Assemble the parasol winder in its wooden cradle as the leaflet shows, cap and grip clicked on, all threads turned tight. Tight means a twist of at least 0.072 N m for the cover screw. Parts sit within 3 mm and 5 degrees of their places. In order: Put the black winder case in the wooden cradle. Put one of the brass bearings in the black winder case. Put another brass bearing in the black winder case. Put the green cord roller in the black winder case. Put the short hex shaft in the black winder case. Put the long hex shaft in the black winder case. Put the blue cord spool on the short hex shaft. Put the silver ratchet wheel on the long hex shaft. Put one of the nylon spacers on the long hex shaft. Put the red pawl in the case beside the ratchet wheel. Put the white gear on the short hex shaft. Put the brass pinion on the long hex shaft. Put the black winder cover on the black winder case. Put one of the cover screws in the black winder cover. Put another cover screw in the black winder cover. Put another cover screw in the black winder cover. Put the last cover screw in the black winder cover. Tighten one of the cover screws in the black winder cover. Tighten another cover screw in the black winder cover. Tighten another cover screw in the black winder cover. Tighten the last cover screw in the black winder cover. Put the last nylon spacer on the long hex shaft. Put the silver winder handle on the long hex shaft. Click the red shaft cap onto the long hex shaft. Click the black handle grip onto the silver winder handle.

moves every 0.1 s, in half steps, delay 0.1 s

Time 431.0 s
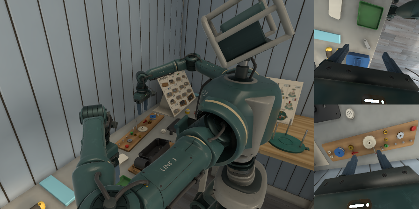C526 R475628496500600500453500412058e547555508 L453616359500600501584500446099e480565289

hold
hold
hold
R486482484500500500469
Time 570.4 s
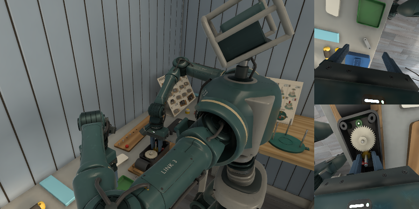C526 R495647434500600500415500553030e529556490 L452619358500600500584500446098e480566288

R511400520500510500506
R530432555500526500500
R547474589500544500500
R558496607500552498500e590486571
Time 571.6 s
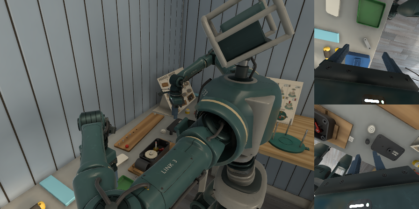C526 R523629486499600499489501599036e586550521 L452619358500600500584500446098e480566288

R553514600502548498500e593544499
R540536577502538498500e559540497
R526556553500526498500
R512558526500512500500
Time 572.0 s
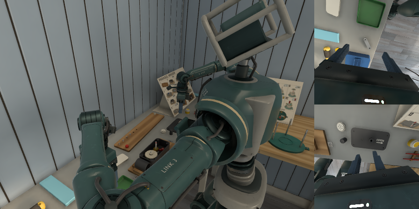C526 R535633506500600500524500597036e606560521 L452619358500600500584500446098e480565288

R505544509502504500500e498520502
R502524502e496516501
hold
hold
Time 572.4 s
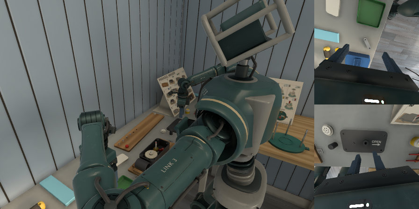C526 R536642509500600500529500596036e607564521 L452619358500600500584500446098e480565288

hold
hold
R489524502
R481550505
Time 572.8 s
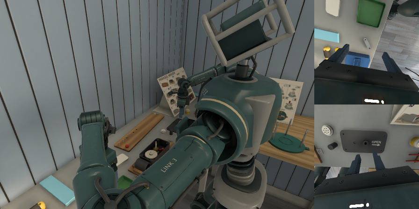C526 R536643510500600500529500596036e607564521 L452619358500600500584500446098e480565288

R479560507
R481558505
R489548502
R498538502
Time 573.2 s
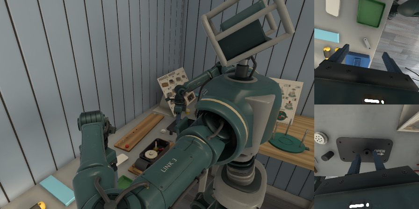C526 R532655511500600500529500596036e599567522 L452619358500600500584500446098e480565288

R500520500
hold
R500500500
R500500500500500500464
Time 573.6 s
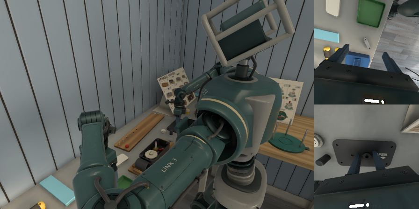C526 R532659511500600500529500596036e597568523 L452619358500600500584500446098e480565288

hold
hold
hold
hold
